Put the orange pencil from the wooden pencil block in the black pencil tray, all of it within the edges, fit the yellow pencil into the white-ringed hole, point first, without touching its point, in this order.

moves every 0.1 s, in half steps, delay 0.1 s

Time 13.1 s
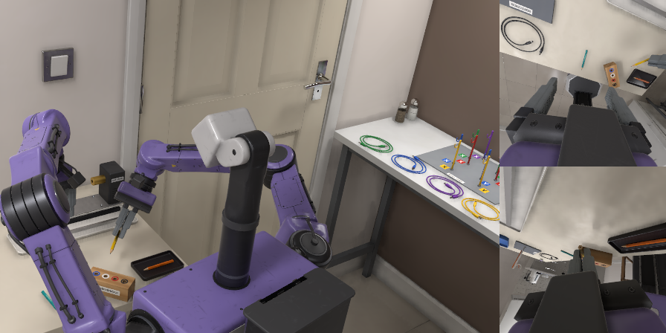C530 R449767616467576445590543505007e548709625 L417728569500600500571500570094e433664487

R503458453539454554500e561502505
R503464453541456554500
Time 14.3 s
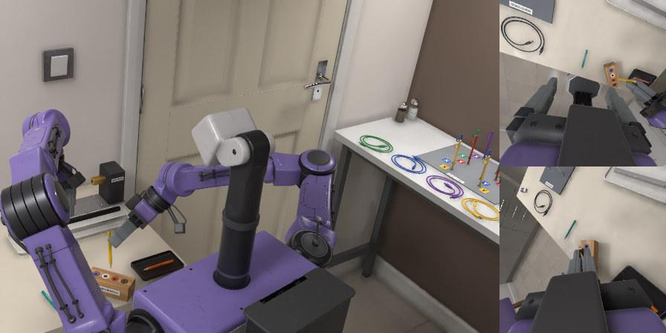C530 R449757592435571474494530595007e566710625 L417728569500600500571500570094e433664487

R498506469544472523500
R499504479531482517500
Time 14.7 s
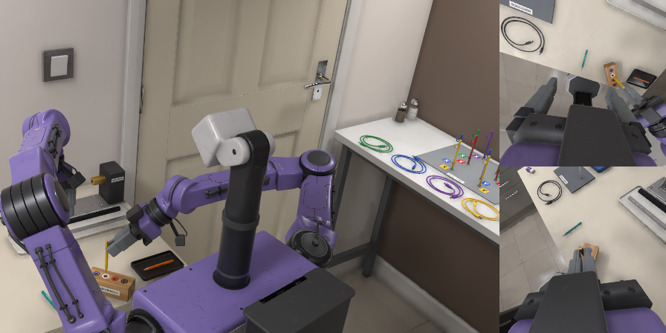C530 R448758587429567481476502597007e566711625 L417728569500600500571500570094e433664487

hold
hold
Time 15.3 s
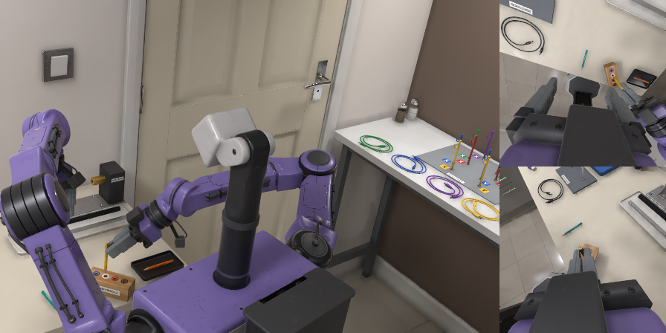C530 R448758586428567481475500597007e566711625 L417728569500600500571500570094e433664487

R501512502
R501512502
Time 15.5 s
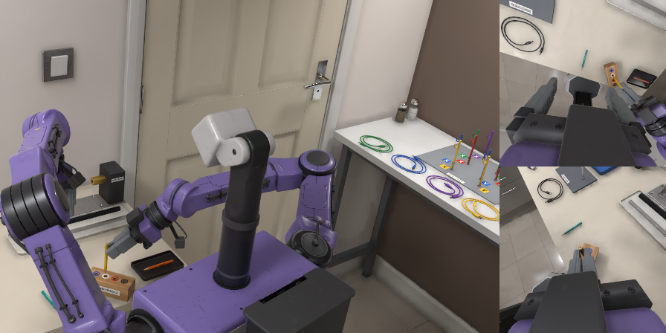C530 R448759586428567481475500597007e566711625 L417728569500600500571500570094e433664487

R501512502
R500514500
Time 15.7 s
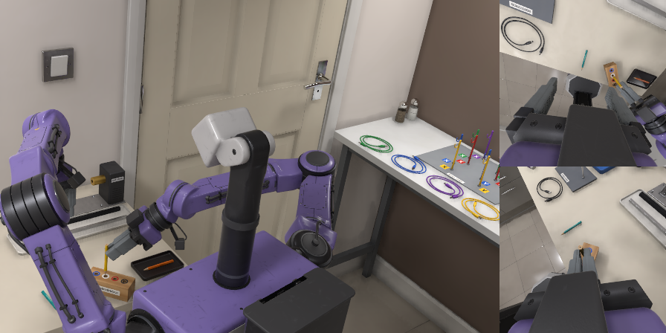C530 R448760587428567481475500597007e566711625 L417728569500600500571500570094e433664487

R499514498
R500514500
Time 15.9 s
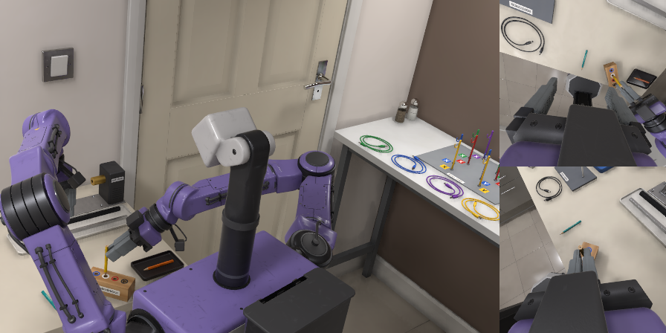C530 R448761587428567481475500597007e566712625 L417728569500600500571500570094e433664487

R500514500
R502514499
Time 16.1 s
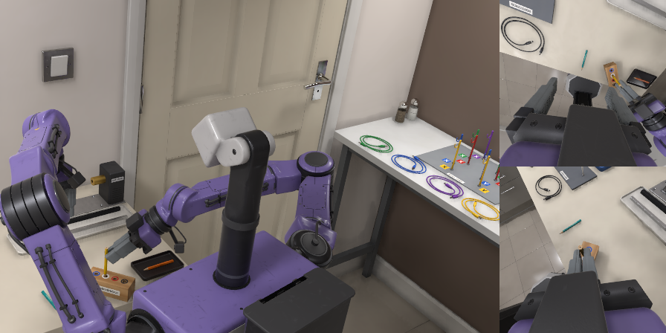C530 R448763587428567481475500597007e565712625 L417728569500600500571500570094e433664487

R500512500
R500512500
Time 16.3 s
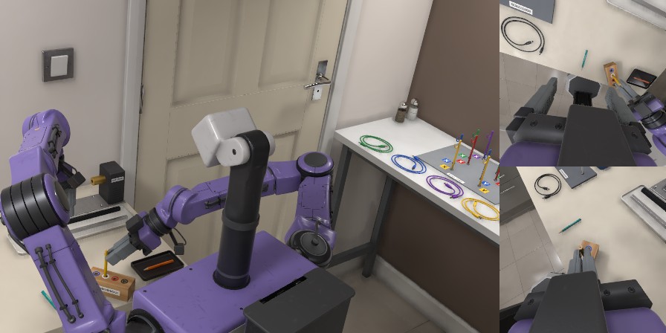C530 R448764587428567481475500597007e565713625 L417728569500600500571500570094e433664487

R500512500
R500514500
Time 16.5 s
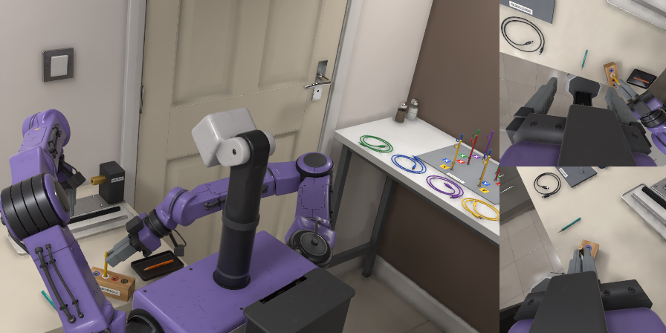C530 R448765587428567481475500597007e565713625 L417728569500600500571500570094e433664487

R500514500
R500512500
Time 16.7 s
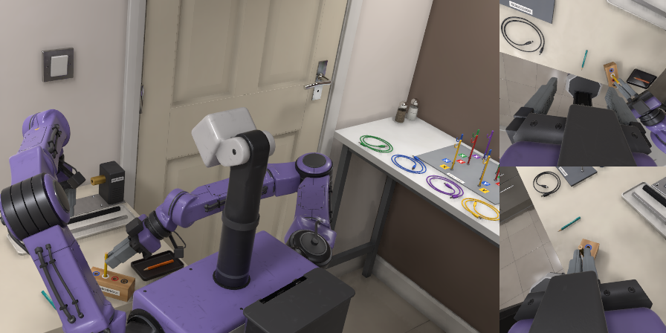C530 R448766587428567481475500597007e565713625 L417728569500600500571500570094e433664487

R500510500
hold
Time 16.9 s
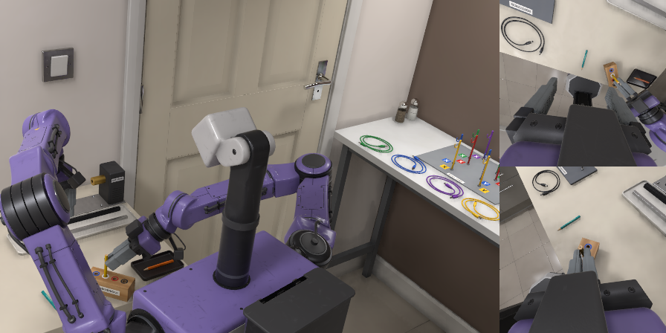C530 R448767587428567481475500597007e565714626 L417728569500600500571500570094e433664487

hold
hold
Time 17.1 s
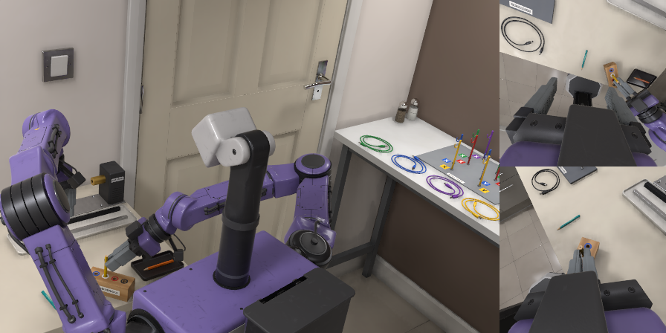C530 R448768587428567481475500597007e565714626 L417728569500600500571500570094e433664487

R502500499500500500519
hold
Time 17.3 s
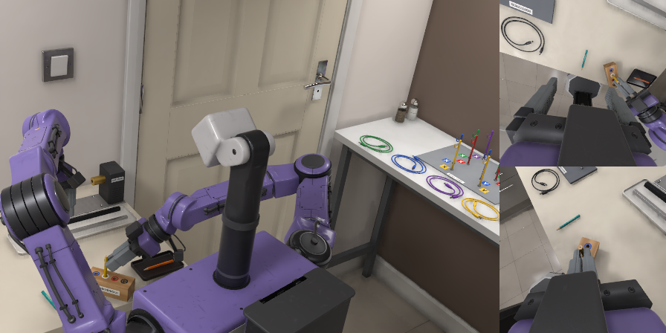C530 R448768587428567481475500597012e565714626 L417728569500600500571500570094e433664487

R500500500
hold
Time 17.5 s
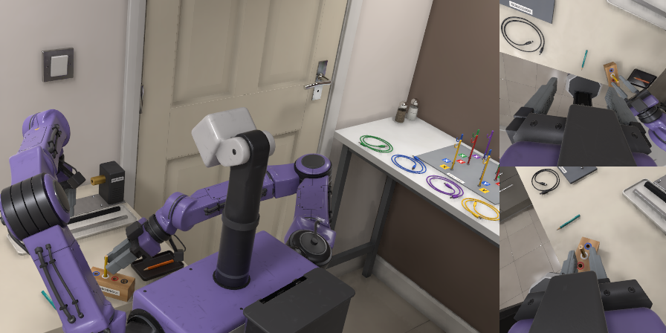C530 R448768587428567481475500597026e565714626 L417728569500600500571500570094e433664487

R500498500
R502492499
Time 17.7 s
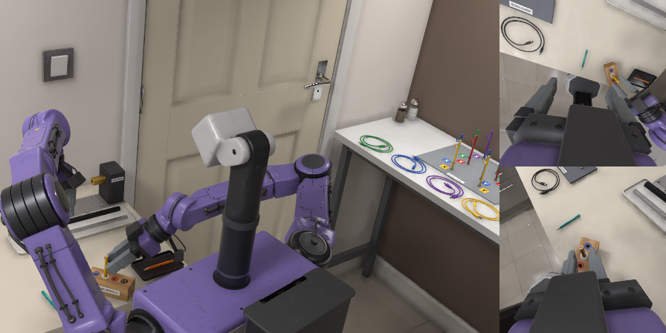C530 R448768587428567481475500597026e565714626 L417728569500600500571500570094e433664487

R506484500
R511468502
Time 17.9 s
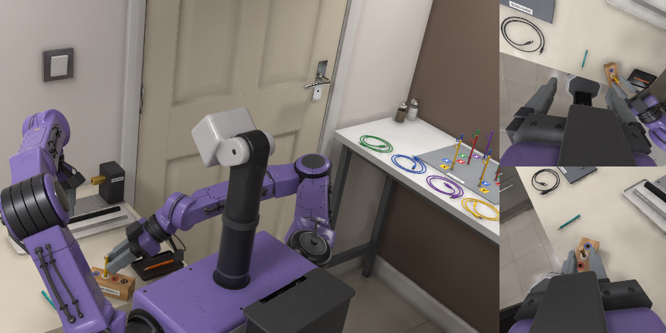C530 R449767587428567481475500597026e565713625 L417728569500600500571500570094e433664487

R516452505500500500507e528490495
R523432505e535490492
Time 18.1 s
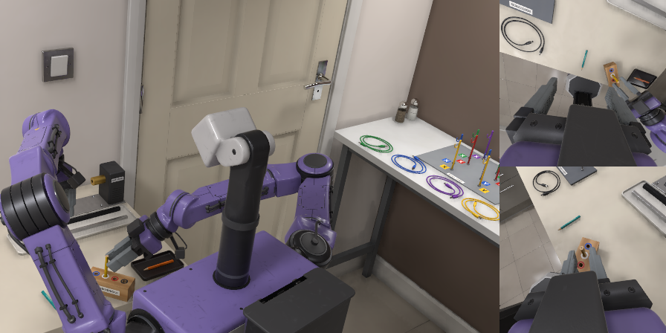C530 R450764587428567481475500597030e568712625 L417728569500600500571500570094e433664487

R528420507500500500506
R530414507
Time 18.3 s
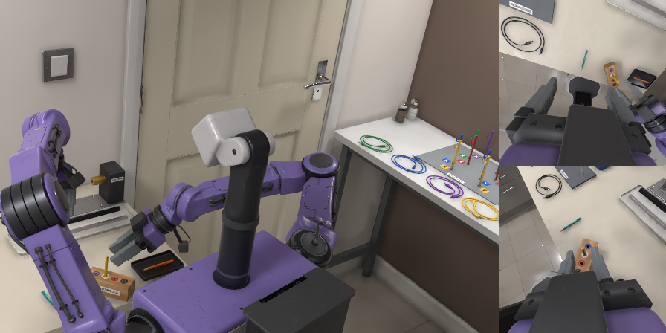C530 R452758588428567481475500597039e572711624 L417728569500600500571500570094e433664487

R528416507
R521432506
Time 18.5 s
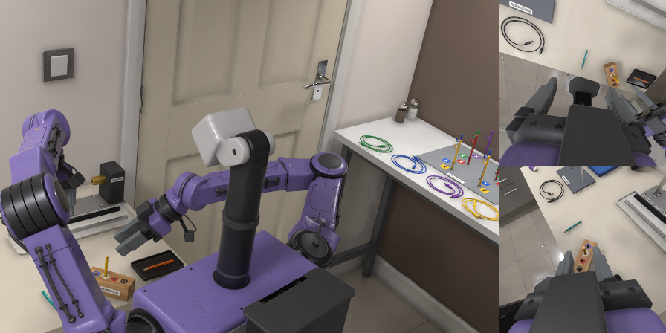C530 R455750588428567482475500597039e575710623 L417728569500600500571500570094e433664487

R516454503
R509476501
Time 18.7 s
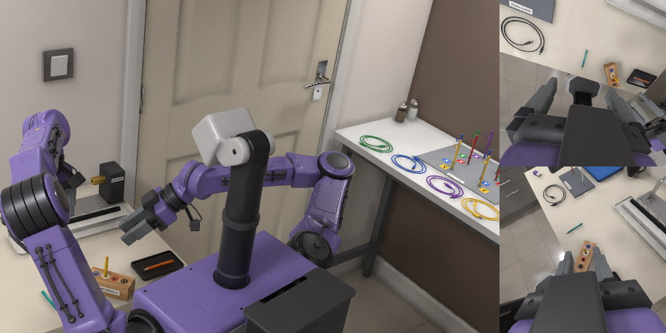C530 R457744589428567481475500597039e577709622 L417728569500600500571500570094e433664487

hold
hold
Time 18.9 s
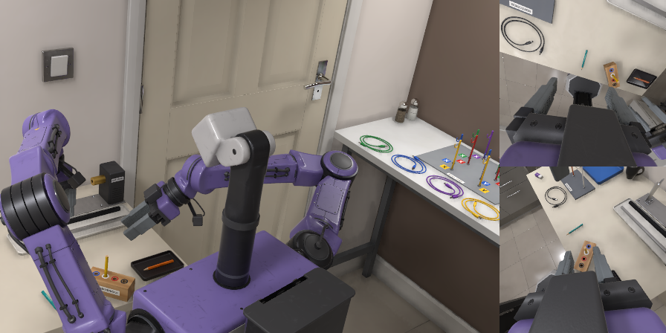C530 R457742589428567481475500597039e578708622 L417728569500600500571500570094e433664487

hold
hold
hold
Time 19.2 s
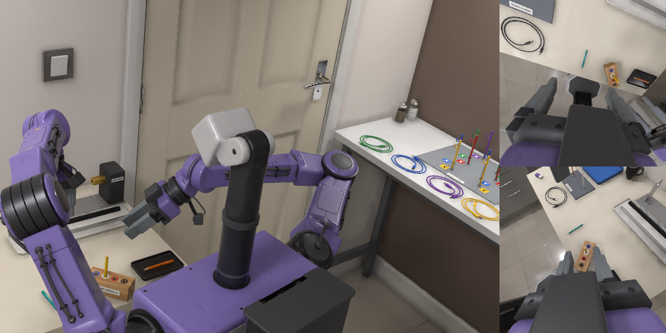C530 R457742589428567481475500597039e578708622 L417728569500600500571500570094e433664487

R500498500
hold
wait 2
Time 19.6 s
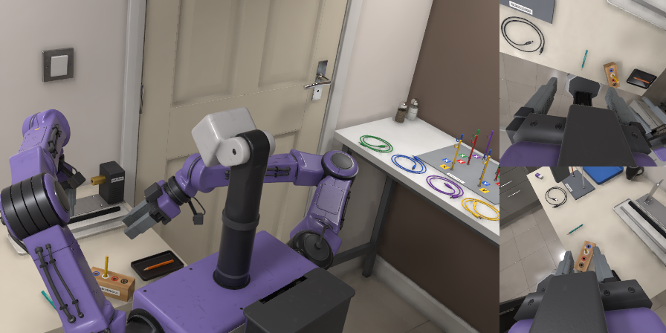C530 R457742589428567481475500597039e578708622 L417728569500600500571500570094e433664487

hold
hold
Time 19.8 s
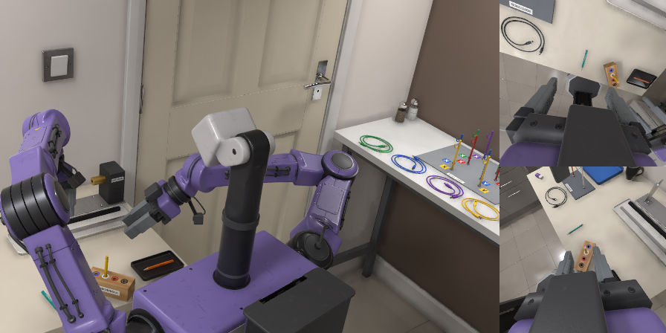C530 R457742589428567481475500597039e578708622 L417728569500600500571500570094e433664487

hold
hold
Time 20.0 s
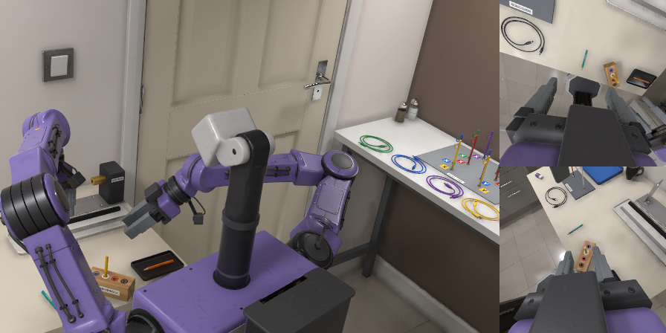C530 R457742589428567481475500597039e578708622 L417728569500600500571500570094e433664487

hold
hold
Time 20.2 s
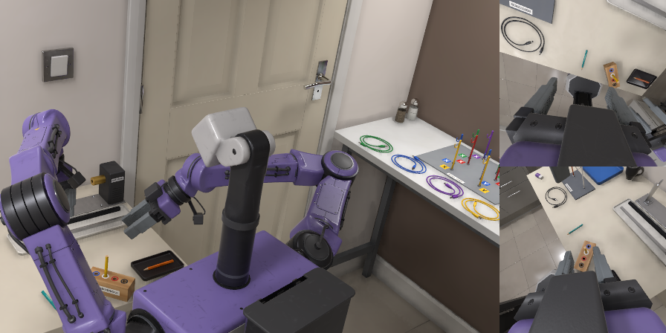C530 R457742589428567481475500597039e578708622 L417728569500600500571500570094e433664487

hold
hold
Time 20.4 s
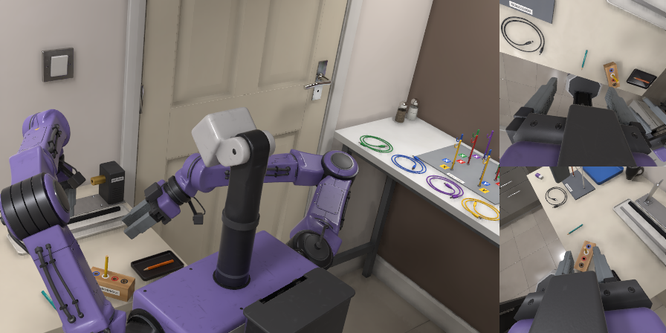C530 R457742589428567481475500597039e578708622 L417728569500600500571500570094e433664487

done
